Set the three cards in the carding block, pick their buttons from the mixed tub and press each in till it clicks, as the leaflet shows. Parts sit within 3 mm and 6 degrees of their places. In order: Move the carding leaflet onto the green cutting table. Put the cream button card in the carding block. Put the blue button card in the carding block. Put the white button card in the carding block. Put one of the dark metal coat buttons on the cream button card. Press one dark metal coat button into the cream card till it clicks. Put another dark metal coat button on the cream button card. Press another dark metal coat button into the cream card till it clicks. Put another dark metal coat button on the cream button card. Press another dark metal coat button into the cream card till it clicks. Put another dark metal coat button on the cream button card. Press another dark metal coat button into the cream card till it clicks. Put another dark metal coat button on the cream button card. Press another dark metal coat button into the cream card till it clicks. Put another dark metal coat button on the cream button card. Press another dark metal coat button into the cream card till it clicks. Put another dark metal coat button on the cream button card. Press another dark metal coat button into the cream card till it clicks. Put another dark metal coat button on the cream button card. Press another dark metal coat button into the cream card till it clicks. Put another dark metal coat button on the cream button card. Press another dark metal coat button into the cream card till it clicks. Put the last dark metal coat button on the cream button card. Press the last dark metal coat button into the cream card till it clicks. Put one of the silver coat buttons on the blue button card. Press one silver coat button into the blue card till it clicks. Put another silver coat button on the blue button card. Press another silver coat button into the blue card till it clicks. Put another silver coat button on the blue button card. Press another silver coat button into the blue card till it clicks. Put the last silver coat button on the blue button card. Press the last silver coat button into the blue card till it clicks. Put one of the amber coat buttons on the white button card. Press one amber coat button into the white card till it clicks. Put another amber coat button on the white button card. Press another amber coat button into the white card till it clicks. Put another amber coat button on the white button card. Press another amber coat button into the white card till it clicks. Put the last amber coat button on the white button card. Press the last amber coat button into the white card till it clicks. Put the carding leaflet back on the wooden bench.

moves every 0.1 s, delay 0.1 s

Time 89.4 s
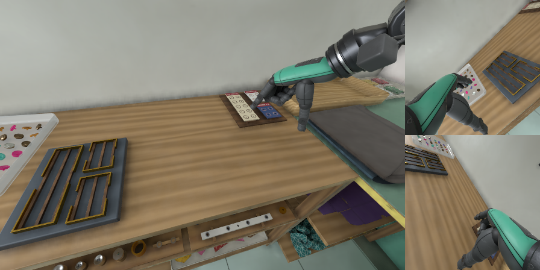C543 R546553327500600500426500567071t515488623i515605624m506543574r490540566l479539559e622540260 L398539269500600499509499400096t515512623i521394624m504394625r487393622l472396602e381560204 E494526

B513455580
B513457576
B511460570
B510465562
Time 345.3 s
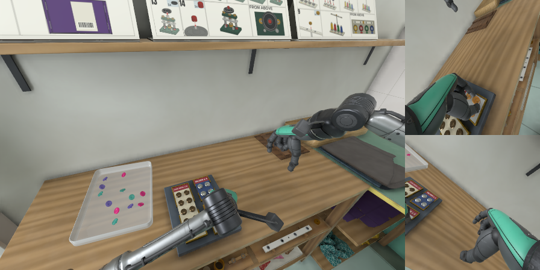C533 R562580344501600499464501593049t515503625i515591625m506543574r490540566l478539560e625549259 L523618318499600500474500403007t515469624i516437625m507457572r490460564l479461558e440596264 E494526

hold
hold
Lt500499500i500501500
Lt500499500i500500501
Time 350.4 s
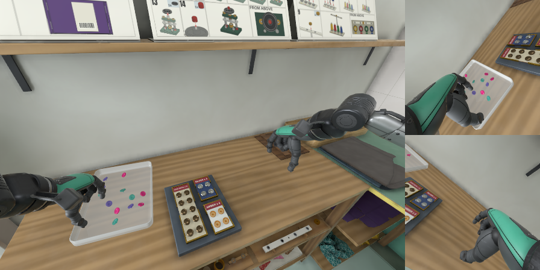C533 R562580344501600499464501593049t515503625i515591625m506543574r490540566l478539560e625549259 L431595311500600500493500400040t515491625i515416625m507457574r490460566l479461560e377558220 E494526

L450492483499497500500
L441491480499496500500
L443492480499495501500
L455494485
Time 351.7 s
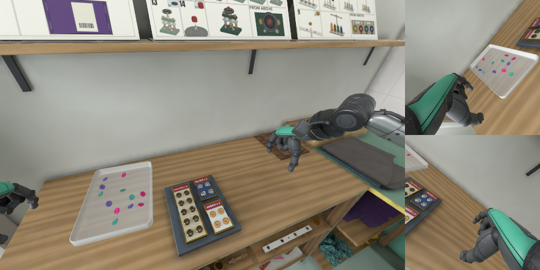C533 R562580344501600499464501593050t515502625i515592626m506543575r490540566l478539560e625549259 L399590300500600500500500400040t515491625i515416625m507457574r490460566l479461560e388575199 E494526

Rt500487499i505512499m498547547r497530552l499512540
Rt500489498i504510498m499559535r496557549l493545546
Rm500546514r498557527l492566525
Rr500538505l492553502
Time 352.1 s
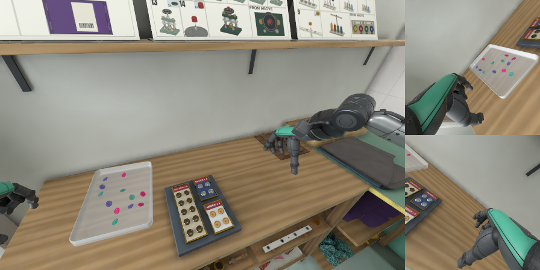C533 R562580344501600499464501593095t515489623i520605624m504593626r487579622l475564608e625549259 L399590300500600500500500400040t515491625i515416625m507457574r490460566l479461560e388575199 E494526

Rm500508499r501518498l499523494
Rl501507496
hold
hold
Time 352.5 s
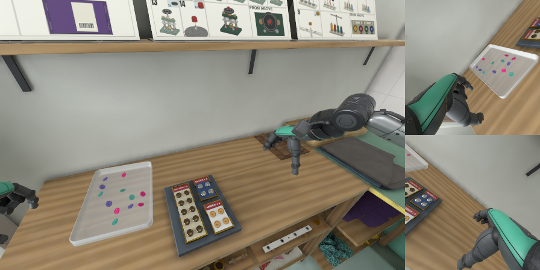C533 R562580344501600499464501593096t515488623i521606624m504606625r488606622l472602604e625549259 L399590300500600500500500400040t515491625i515416625m507457574r490460566l479461560e388575199 E494526

hold
E497501
E478506
E449515
E420525
E406529
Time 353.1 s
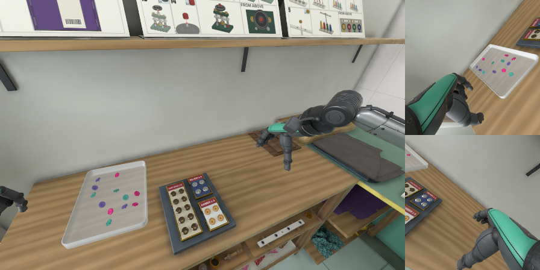C534 R554579348501600499458501591096t515488623i521606624m504606625r488606622l473602603e622548267 L394590293500600500507500400040t515491625i515416625m507457574r490460566l479461560e390575192 E490527

E416526
E444517
hold
hold
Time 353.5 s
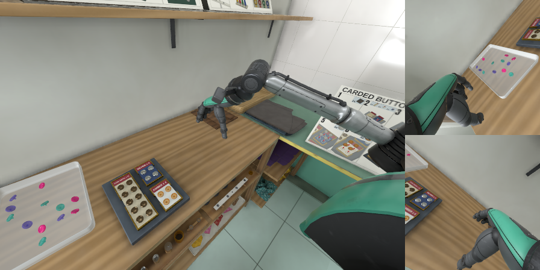C539 R510578360501600500429501571096t515488623i521606624m504606625r488606622l473602603e602546306 L379588254500600500540500408040t515491625i515416625m507457574r490460566l479461560e408573157 E470533

hold
hold
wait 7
B501496499
B503487496
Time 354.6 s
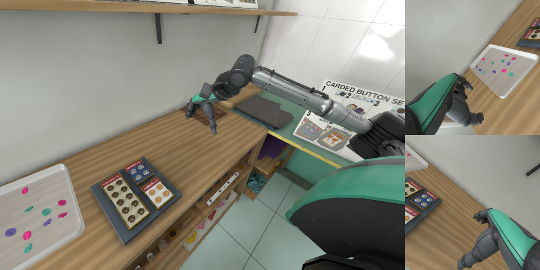C539 R505577360501600500427501568096t515488623i521606624m504606625r488606622l472603603e599546310 L378588249500600500544500410040t515491625i515416625m507457574r490460566l479461560e411572154 E468534

B505475493
B507463490
B509452487
B511443485
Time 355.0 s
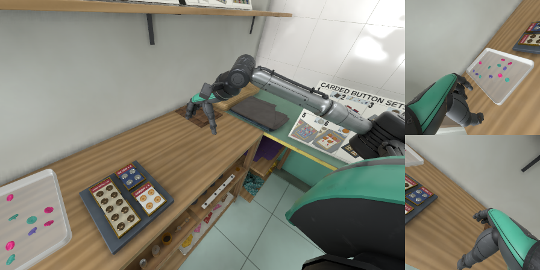C539 R505577360501600500427501568096t515488623i521606624m504606625r488606622l472603603e600546311 L378588249500600500544500410040t515491625i515416625m507457574r490460566l479461560e412573154 E468534

B512437483
B513434482
B513433482
B512434482
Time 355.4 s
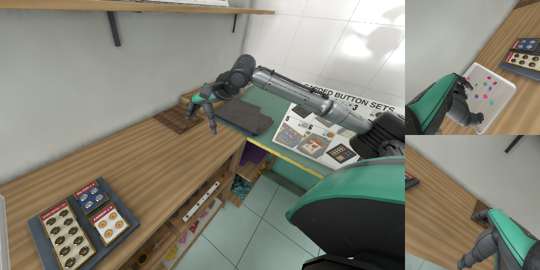C539 R505577360501600500427501568096t515488623i521606624m504606625r488606622l472603603e599546310 L378588249500600500544500410040t515491625i515416625m507457574r490460566l479461560e411572154 E468534

B511437483
B511444485
B510453487
B507463490
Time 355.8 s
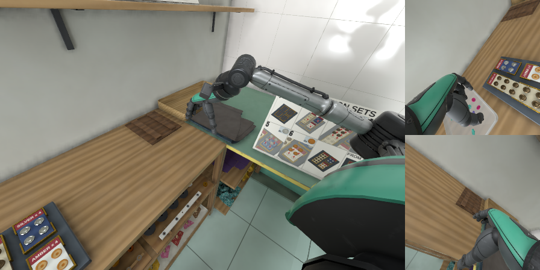C539 R505577360501600500427501568096t515488623i521606624m504606625r488606622l472603603e598546310 L378587249500600500544500410040t515491625i515416625m507457574r490460566l479461560e410572153 E468534

B505475493
B503488497
hold
hold
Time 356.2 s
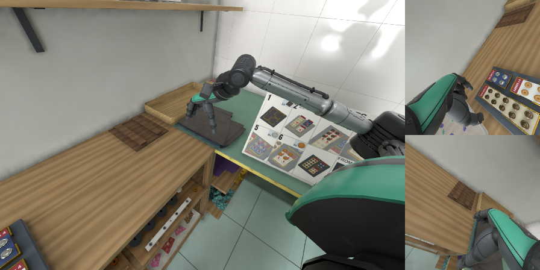C540 R505578360501600499427501568096t515488623i521606624m504606625r488606622l472603603e598546309 L377587249500600500544500410040t515491625i515416625m507457574r490460566l479461560e410572153 E468534

hold
hold
hold
hold
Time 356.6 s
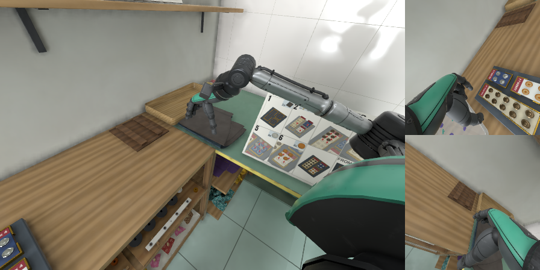C539 R505577360501600500427501568096t515488623i521606624m504606625r488606622l472603603e599546310 L378588249500600500544500410040t515491625i515416625m507457574r490460566l479461560e411573154 E468534

hold
hold
hold
hold
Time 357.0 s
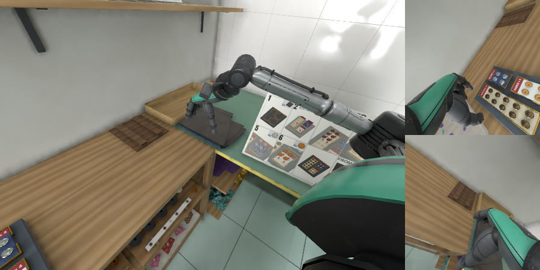C539 R505577360501600500427501568096t515488623i521606624m504606625r488606622l472603603e599546310 L378588249500600500544500410040t515491625i515416625m507457574r490460566l479461560e411573154 E468534

hold
hold
hold
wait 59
R507496501500503500500t500509501i500492501m500495500r500496500l500497502
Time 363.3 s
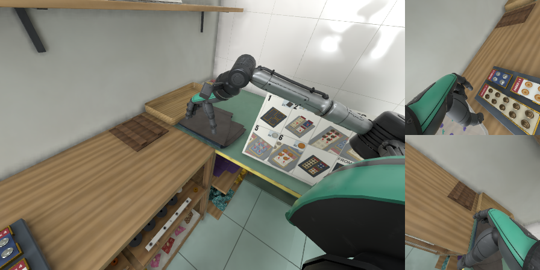C539 R505577360501600500427501568096t515488623i521606624m504606625r488606622l472603603e599546310 L378588249500600500544500410040t515491625i515416625m507457574r490460566l479461560e411572154 E468534

R515492503499506500500t500515501i500486501m500490500r500490500l500492504
R528485506499511500500t500516501i500485501m500487500r500488500l500490505
R539478509498515499500t500514500i500487500m500487500r500488500l500490504
R549473511498519499500t500514500i500487500m500487500r500488500l500488502
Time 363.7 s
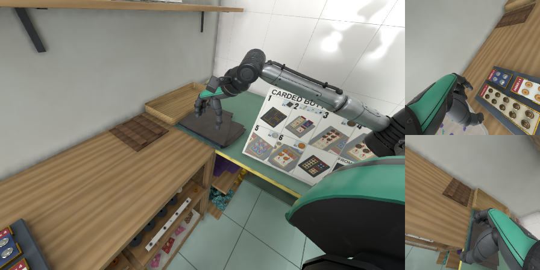C539 R513573362501600499435502576075t515503624i521591625m504595625r488595622l473594608e602542307 L378588249500600500544500410040t515491625i515416625m507457574r490460566l479461560e411572153 E468534

R554470512498522499500t500514500i500488500m500488500r500488500l500489501
R556469512497523499500t500506500i500489500m500488500r500488500l500489500
R556469512497523499500t500504500i500495500m500489500r500489500l500496500
R556470512497523499500t500502500i500497500m500495500r500495500l500496500
